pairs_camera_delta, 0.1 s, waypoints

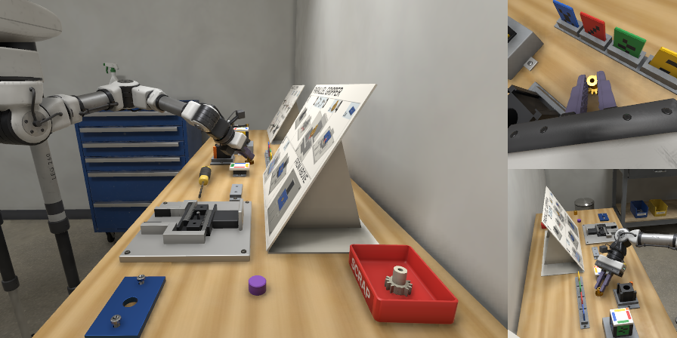R -19 -48 1002, 55 46 70, 72 18 -68, 15. Base. Camera 1065, -1 -96 -28

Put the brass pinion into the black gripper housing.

position x=-4 y=-57 z=-29 rotation rx=+0.0 ry=+0.0 rz=-0.1 grip=-15 | base forward=+0 left=+0 turn_left=+0.0
